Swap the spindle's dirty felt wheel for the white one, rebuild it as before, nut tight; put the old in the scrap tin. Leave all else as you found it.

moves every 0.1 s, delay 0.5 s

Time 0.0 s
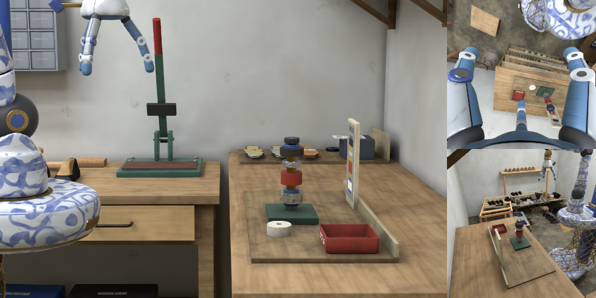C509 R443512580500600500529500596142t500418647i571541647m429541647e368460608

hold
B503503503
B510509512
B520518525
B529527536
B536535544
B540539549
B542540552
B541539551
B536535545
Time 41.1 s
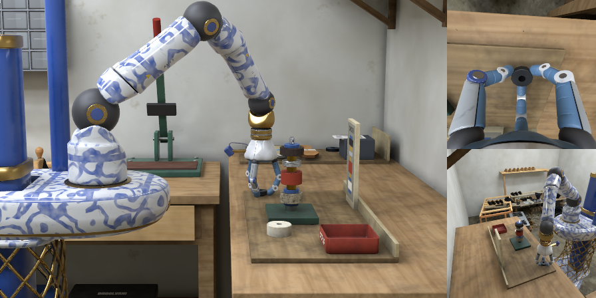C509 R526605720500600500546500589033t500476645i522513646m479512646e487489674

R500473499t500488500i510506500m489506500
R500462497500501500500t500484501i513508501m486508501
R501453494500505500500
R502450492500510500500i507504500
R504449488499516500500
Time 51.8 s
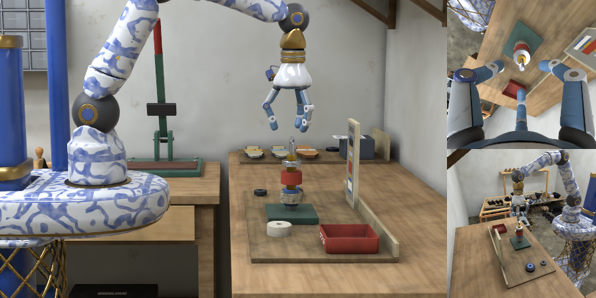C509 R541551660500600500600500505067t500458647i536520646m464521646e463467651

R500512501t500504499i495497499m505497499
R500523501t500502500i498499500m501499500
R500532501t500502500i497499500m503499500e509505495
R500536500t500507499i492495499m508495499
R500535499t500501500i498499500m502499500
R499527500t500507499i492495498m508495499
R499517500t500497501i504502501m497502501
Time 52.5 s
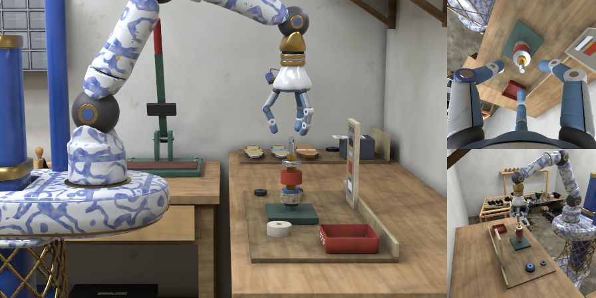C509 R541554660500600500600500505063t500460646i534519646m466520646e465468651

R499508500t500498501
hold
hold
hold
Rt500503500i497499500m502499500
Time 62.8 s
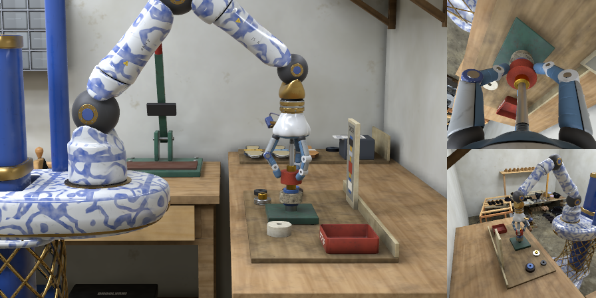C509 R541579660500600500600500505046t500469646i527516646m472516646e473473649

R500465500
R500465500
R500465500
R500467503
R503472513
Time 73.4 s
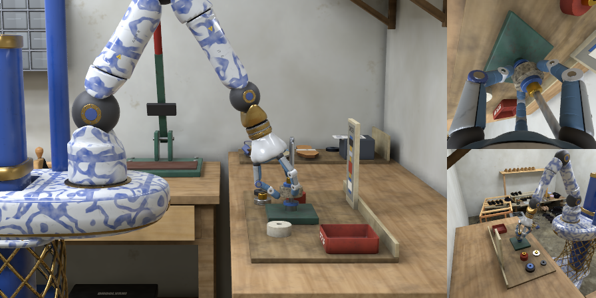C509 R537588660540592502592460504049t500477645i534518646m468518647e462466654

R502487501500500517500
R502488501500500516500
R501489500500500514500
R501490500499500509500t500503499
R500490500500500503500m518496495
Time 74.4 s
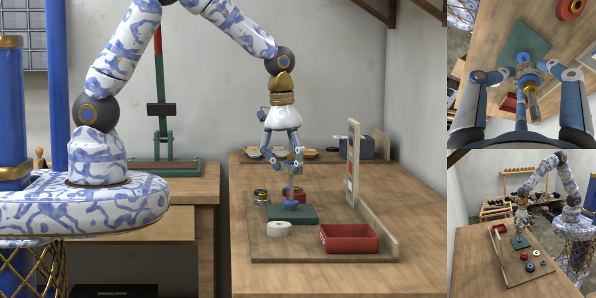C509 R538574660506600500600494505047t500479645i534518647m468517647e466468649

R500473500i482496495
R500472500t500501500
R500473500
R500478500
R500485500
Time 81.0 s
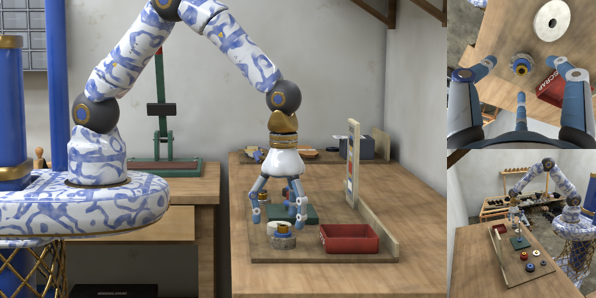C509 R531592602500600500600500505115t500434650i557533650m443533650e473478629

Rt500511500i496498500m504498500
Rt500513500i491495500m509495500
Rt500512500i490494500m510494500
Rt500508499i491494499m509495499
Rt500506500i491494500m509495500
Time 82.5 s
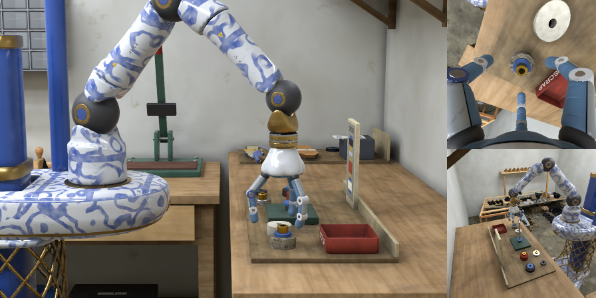C509 R531592602500600500600500505088t500443647i543524647m457525647e473478629

Rt500512490i498499497m503498496
Rt500511488i498499497m502499497
Rt500508496i497498498m504498497
Rt500498501i500500499m500500499
Rt500500499
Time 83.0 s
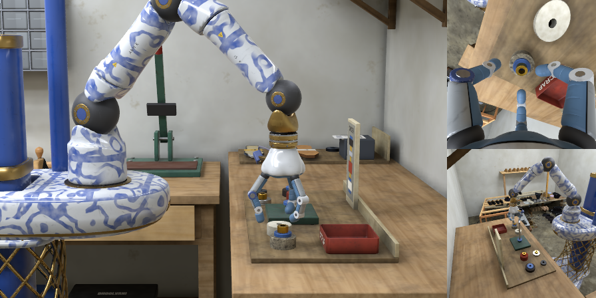C509 R531592602500600500600500505058t500457645i530517636m470517636e473478629

Rt500501498i499500500m501500500
Rt500503498i496498498m504497498
Rt500501499i501500500m499500500
Rt500500498
Rt500500498
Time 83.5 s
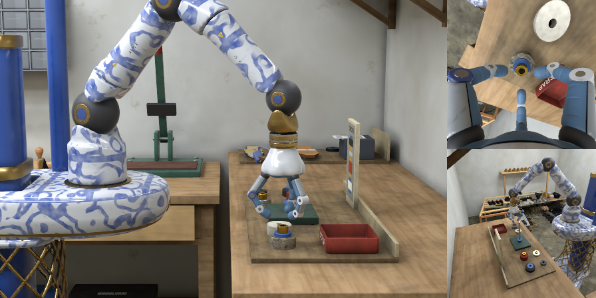C509 R531592602500600500600500505049t500466636i527516632m473516632e473478629

Ri501501501m499501501
hold
hold
R500502500
R500504500
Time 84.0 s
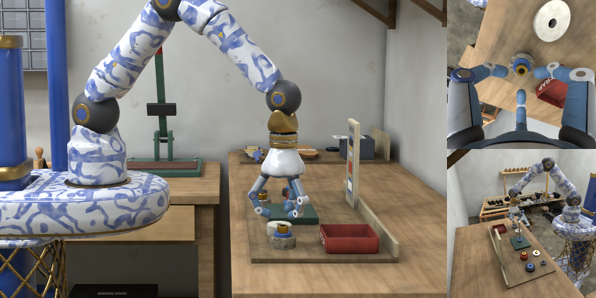C509 R531592602500600500600500505048t500468633i528516633m472516633e473478629

R500504500
R500503500
R500503500
R500503500
R500503500
hold
R499501500
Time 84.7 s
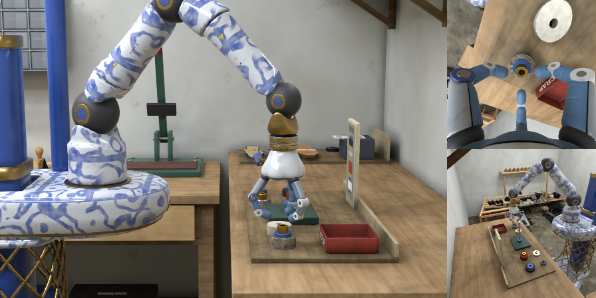C509 R531593602500600500600500505048t500468633i528516633m472516633e474479629

hold
R500500500
hold
hold
hold
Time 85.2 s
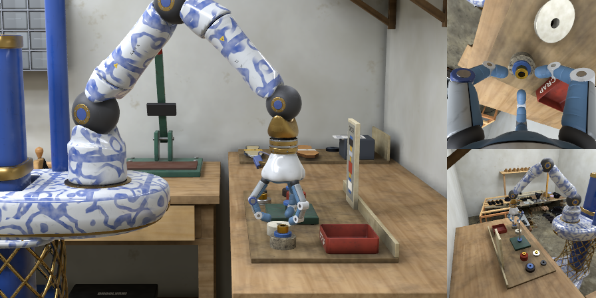C509 R530595602500600500600500505048t500468633i528516633m472516633e475479629

hold
R500506500i499500500m501500500
R500512500t500503499i496498498m504498498
R500516500t500502500i498499500m502499500
R500517500t500501500i498499499m502498499
R500514500t500503498i496497498m505497498
R500510500t500498501i500499500m501500500
Rt500501500i497498499m503499499
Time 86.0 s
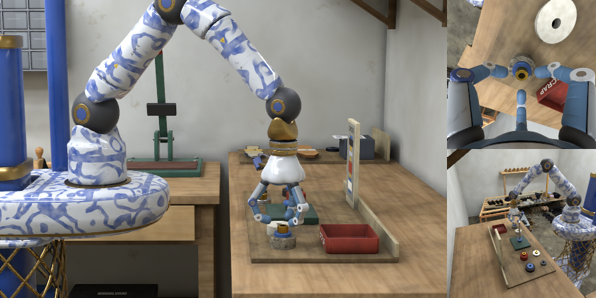C509 R531597602500600500600500505046t500468633i527516633m473516633e476480628

Rt500499501i503502502m497502502
Rt500499501
Ri504502502m496502502
Rt500503501i500500502m501499502
Rt500505501i494497501m503498501
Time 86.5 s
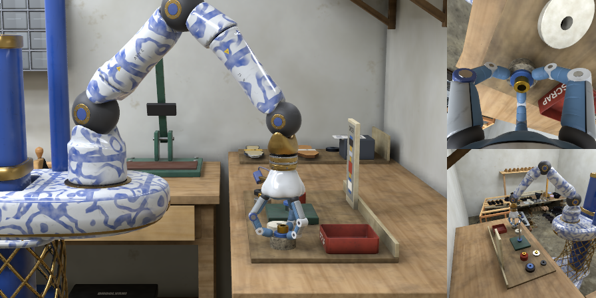C509 R531603602500600500600500505040t500471632i524514631m477514631e478483627

Ri492496501
Rt500504500i496498500m504498500
Rt500500499i499500499m501499499
R500503500t500503498i497498497m505497497
Rt500505497i493496496m508495496
Rt500506498i492495496m509495496
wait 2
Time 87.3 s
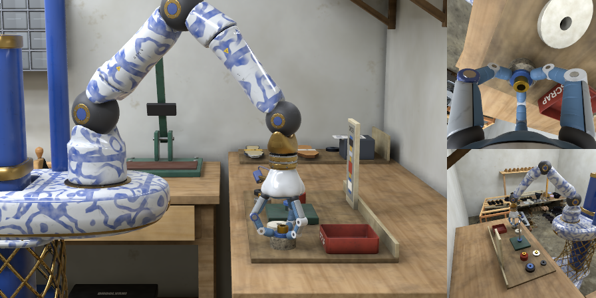C509 R531603602500600500600500505034t500475633i521512632m478513632e478483627

hold
hold
R500501500
R500498500
R500494501
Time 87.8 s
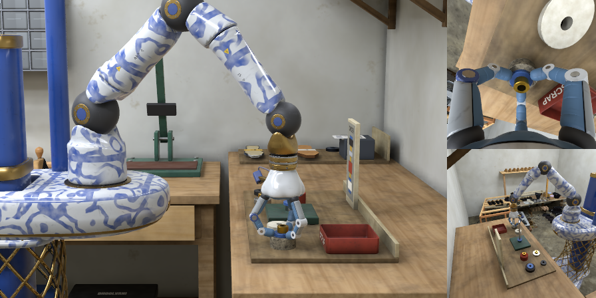C509 R531603602500600500600500504033t500475631i521512631m479512631e478483627

R500488503
R500484506
R500486513
R500490521
R500494529
R500497533
R500500533
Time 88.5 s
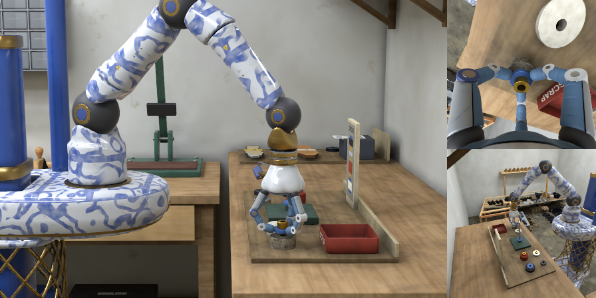C509 R531599604500600500600500505033t500475632i521512631m479512632e476481628

R500501529
R500503522
R500505516
R500505509
R500504503
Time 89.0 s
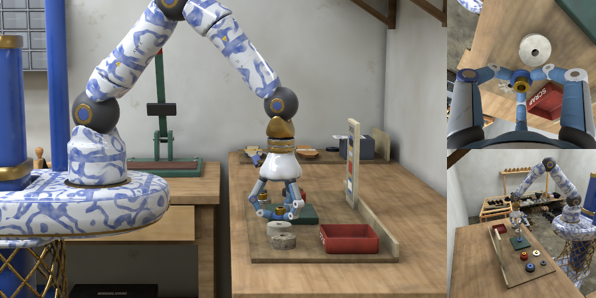C509 R531597620500600500600500505033t500475632i521512631m479512632e475477636

R500503500
R500502499
hold
hold
hold
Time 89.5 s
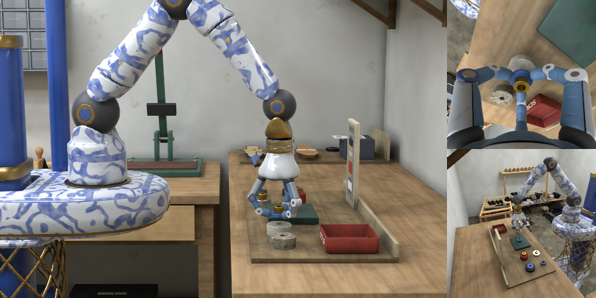C509 R531599626500600500600500504033t500475632i521512631m479512632e476477639

R500500500
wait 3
R500502500
R501505500
R501506500
R500505500
R500504500
R500504500
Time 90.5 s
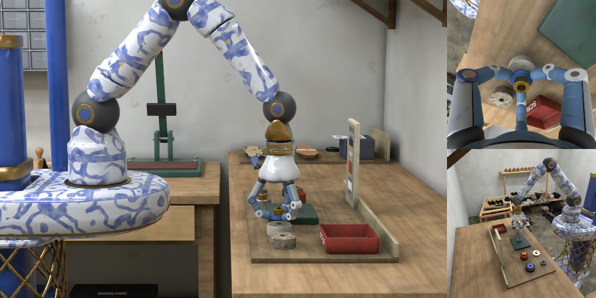C509 R531600625500600500600500505033t500475632i521512631m479512632e477478639

hold
hold
Rt500506497i493495497
hold
Rt500504498i495496498m506497498
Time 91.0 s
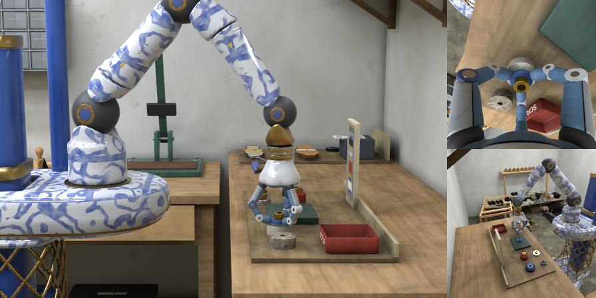C509 R531603625500600500600500505033t500475632i521512631m479512632e479479639

Rt500501499i498499499m502499499
Rt500499500i500500499m499500500
Rt500499500i501501500
Rt500498500i501501500m498501500
Rt500498500i502501500
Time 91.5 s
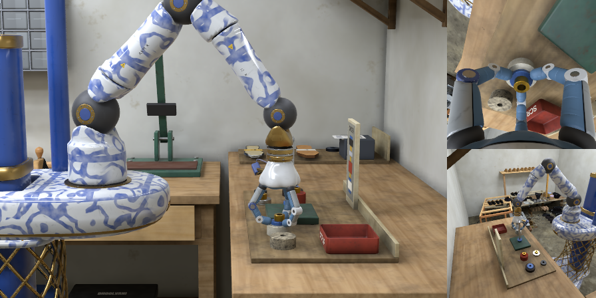C509 R531603625500600500600500505033t500475632i522512632m479512632e479479639

Rt500494501i504503500m495503500
Rt500496500i504503500
Rt500497500
Rt500498500
Rt500499500
R500497500
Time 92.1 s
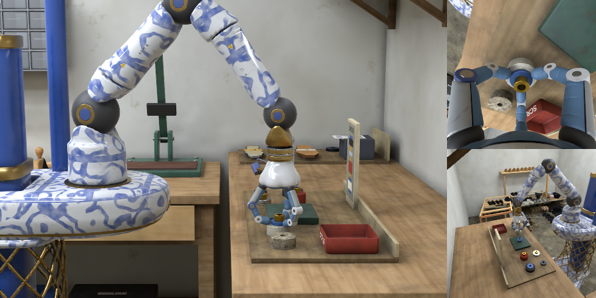C509 R531603625500600500600500505040t500471632i524513632m476513632e479479639

R500494500
R500493500
R500494500
R500496500
R500497500
hold
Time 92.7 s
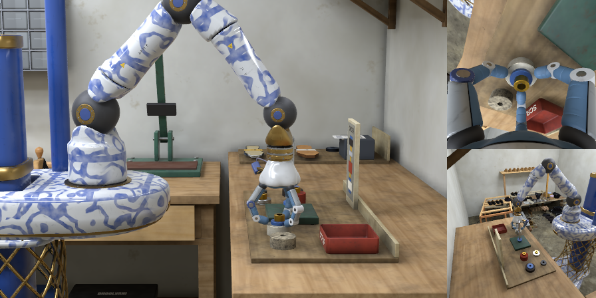C509 R531602625500600500600500505047t500468632i527516632m473515632e478479639

R500499500
hold
hold
R500495500
R500490500
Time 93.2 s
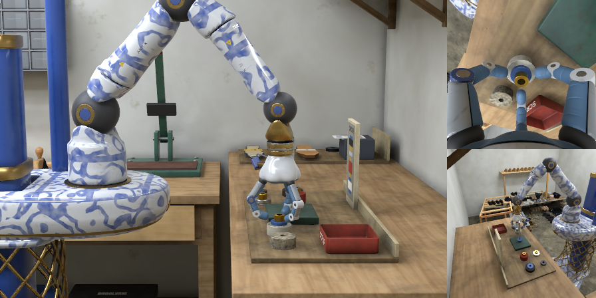C509 R531600625500600500600500505047t500468632i527516632m473515632e477478639

R499483500
R499478500
R500481500
R500487500
R500493500
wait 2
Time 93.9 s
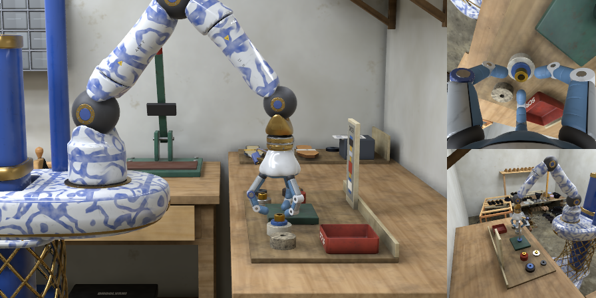C509 R531594626500600500600500505047t500468632i527516632m473515632e473475640

hold
Rt500498502i502501502m498502502
Rt500488510i512507510m489507510
Rt500472515i527516516m473516516
Rt500461513i536521513m464520513
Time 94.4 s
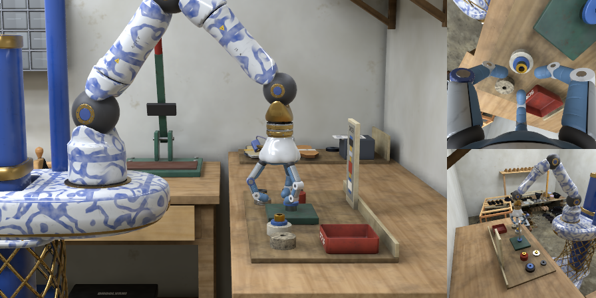C509 R531589626500600500600500505047t500468632i527516632m473515632e471473641

Rt500463505i532518505m468518505
Ri520511499m480511499
Rt500489498
Rm497502499
hold
Rt500508500i495497500m505498500
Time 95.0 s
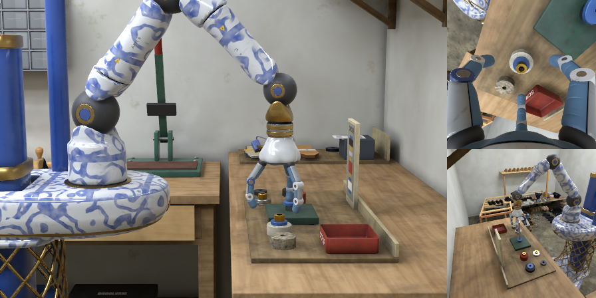C509 R531589626500600500600500505127t500429649i562536648m438536648e471473641

Rt500513500i490495500m510495500
R498501500500500499500i490494500m510494500
R497502500500500498500t500508499i491495499m509495499
R496502499500500496500t500505499i491495499m509495499
R495502499500500495500t500505500i490495500m510494500
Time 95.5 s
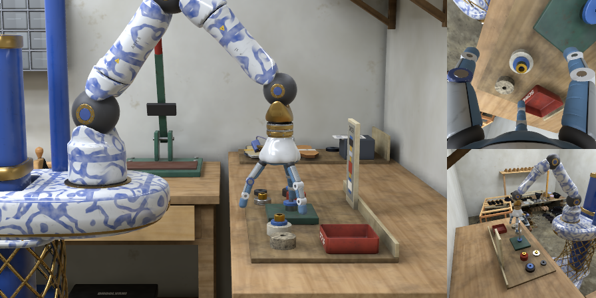C509 R531589626500600500600500505142t500420647i570540647m430540647e471473641

R493503499500500495500t500505500i490494500m511494500
R493503500500500495500t500507500i489494500m511493500
R494503500501500495500t500508500i490494500m510494500
R495502500501500496500t500508500i496497500m504497500
R497502500500500497500t500508500i496497500m504498500
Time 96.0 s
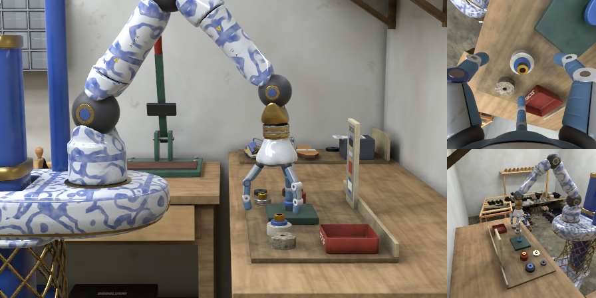C509 R529590625505600500600495505111t500435646i554531646m446531646e469472640

R498501500t500508500
Rt500498500
Rt500503500i491495499m509495499
Rt500504500i499500500m501500500
Ri495498500m505497500
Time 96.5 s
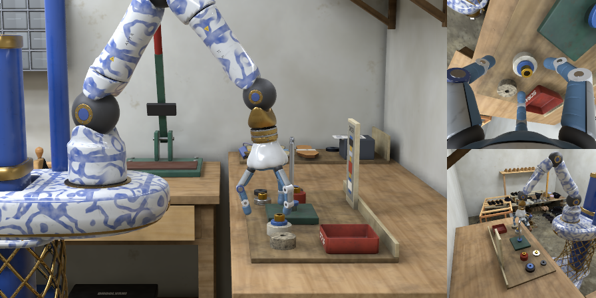C509 R527592625513599500599487504086t500446647i543525647m457525647e466470639

Ri504502501m496502501
hold
Ri503502500
hold
hold
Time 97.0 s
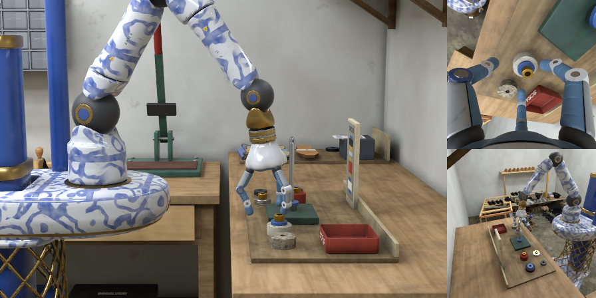C509 R526592625514599500599486504073t500452647i537522646m463522646e466470639

R500504500t500502500i498499500m502499500
R500509500t500506499i492495499m508495498
R500513500t500502500i498499500m502499500
R499515500t500507499i492495498m508495498
R499516500t500499500i503501500m497502500
R500516500
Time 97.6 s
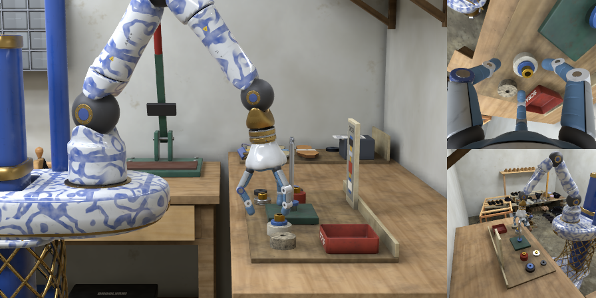C509 R526593625513599500599487505076t500454647i540523647m460523647e466470639

R501513500
R500510500m498501501
R500505500500500499500
hold
hold
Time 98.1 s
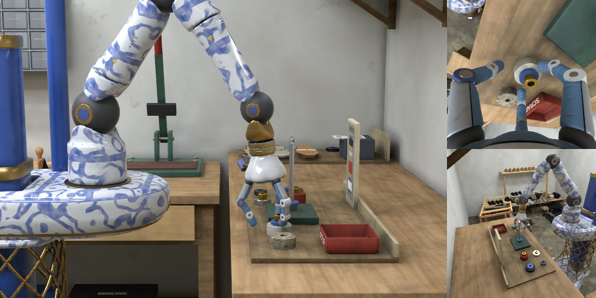C509 R526601625513599500599487505068t500457646i536521646m464521646e471474637

R500500500t500502501i498499501m502499500
Rt500508501i493496501m507496500
Rt500512500i490494500m511494499
R500500500t500513500i489494500m511494500
Rt500513500i500500499m500500499
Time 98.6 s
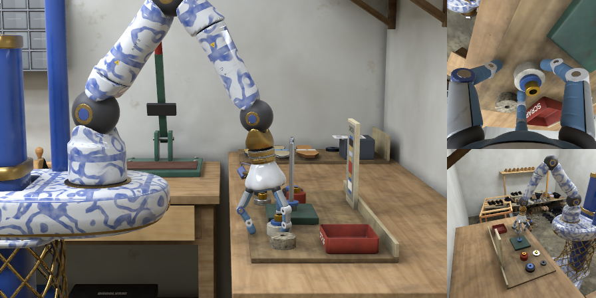C509 R526603625514599500599486505072t500456646i538522646m461522647e472475637

Rt500512500m500501500
Rt500513500m500501499
Rt500502499i496499499m503499499
Rt500501498i492496498m508496498
R500500500t500502497i487493497m512493497
Rt500506497i485492496m514492496
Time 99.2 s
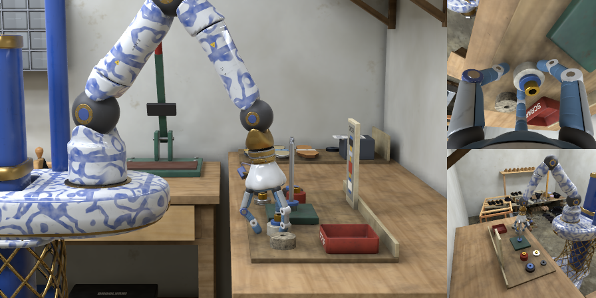C509 R527603625514599500599486505055t500472647i535519647m466519647e473475637

Rt500505498
Ri486495497m514495497
hold
hold
hold
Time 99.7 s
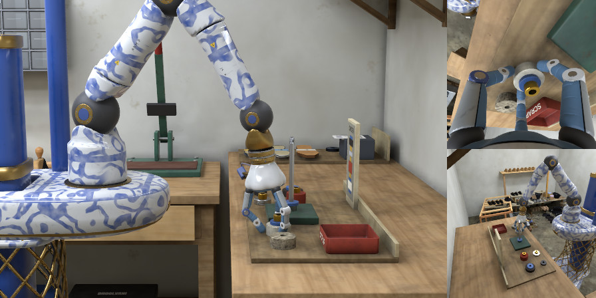C509 R526604625514599500599486505048t500479645i534517646m467517646e473475637

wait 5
R500499500
R500495500
R500489500
R500478500
R500468500
R500458501i486496496m515496496
R500450502
R501446503
R501447504
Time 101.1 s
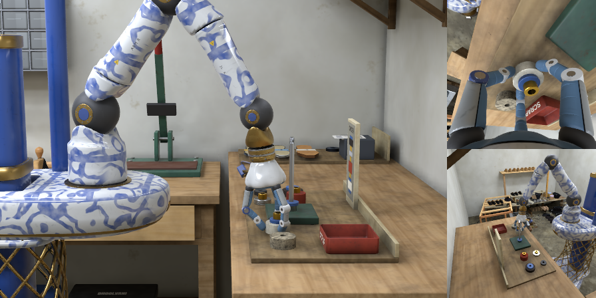C509 R527599625514599500599486505047t500480645i533516646m467517646e470473638

R503448506t500504498
R503447508
R503447510
R505448513i485496496
R507451517
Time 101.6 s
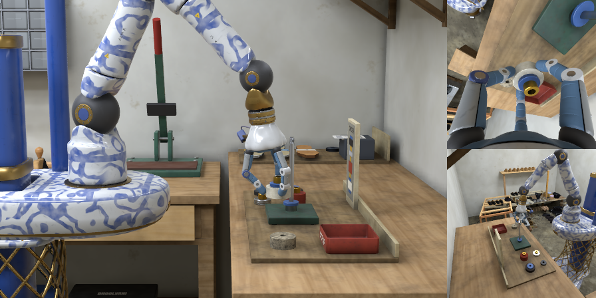C509 R527576626514599500599486505047t500480645i533516646m467517646e454464644

R508454522
R510461530m515496496
R512470537
R514483542
R515495543
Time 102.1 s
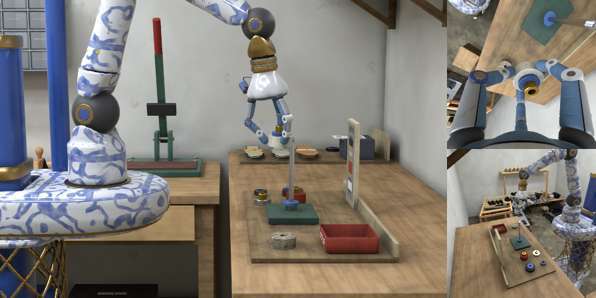C509 R529546633514599500599486504047t500480645i533516646m467517646e444460649

R513504537
R509509528
R504509515
R501508505t500503499
R500505501
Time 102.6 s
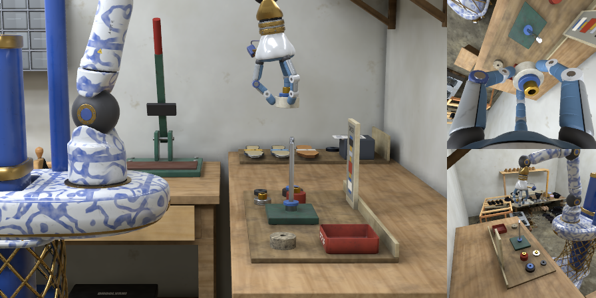C509 R535533652514599500599486504047t500480645i533516646m467517646e446460653

R500503500501500500500
Ri485497496
Rm515497496
hold
hold
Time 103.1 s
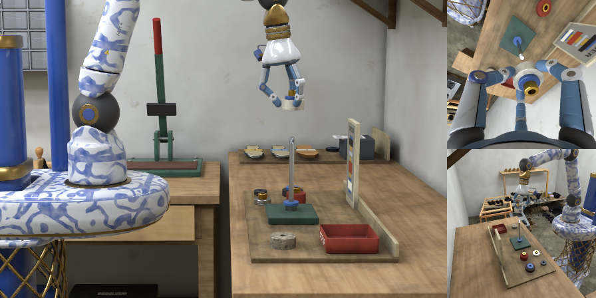C509 R538537660514599500599486504047t500479645i533516646m467517646e449461654

R500503500
R499507500500500499500
R499515500
R499520500499500498500
R499524500
R499522500
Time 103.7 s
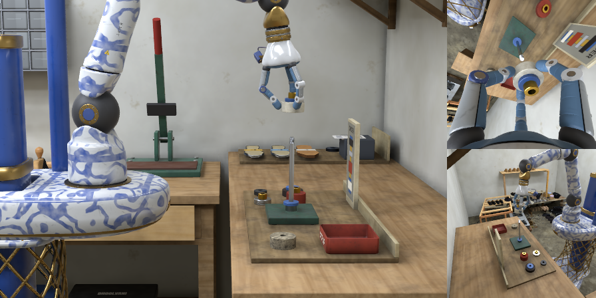C509 R538538660514599501599486504047t500479645i533516646m467517646e450461654

R499516500
R500509500
R500504500
R500502500
hold
